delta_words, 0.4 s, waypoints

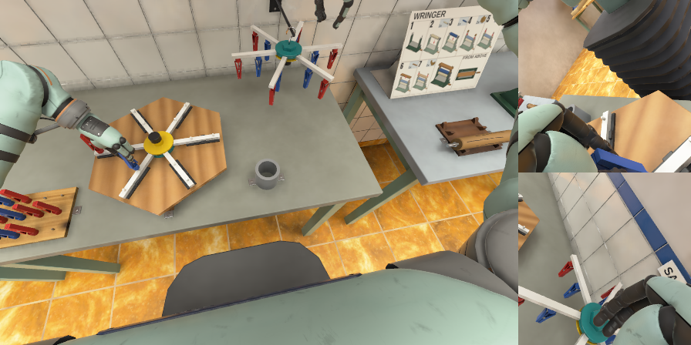R 158 236 512, 0 100 0, -71 0 70, 26, tips 13 20 105, 18 59 105, 3 59 105. L -316 434 275, 6 100 0, -96 6 29, 2, tips 14 -28 104, 15 -47 106, 6 -38 53. Base. Camera 588, 2 88 48, 100 -2 0

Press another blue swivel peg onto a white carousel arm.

R right 0 close 1t500500500i500500500m500500500 L down 5 away 1 cw 1 tipright 1 close 2t504485495i501514494m500500501
